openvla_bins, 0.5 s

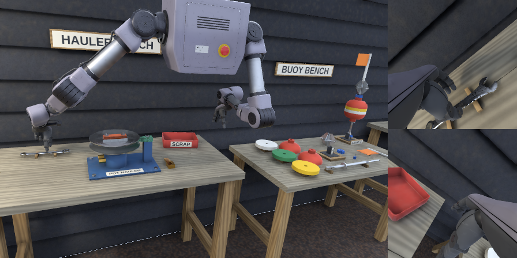R 149 -33 1555, -7 95 31, -36 -31 88, 96, tips 15 -12 123, 26 105 124, 5 106 125, -16 106 122, -40 102 103. L -714 85 1304, -10 95 31, 36 32 -88, 39, tips 15 -20 125, 23 -74 126, 5 -74 125, -11 -40 66, -27 -37 60. Base. Camera 580, 8 -95 -31

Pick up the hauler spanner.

128 128 128 128 128 128 255 128 128 128 128 128 128 128 128 128 128 128 128 128 128 128 128 129 124 128 126 127 72 128 128 128 127 132 128 128 132 128 128 128 127 128 127 128 128 128 128
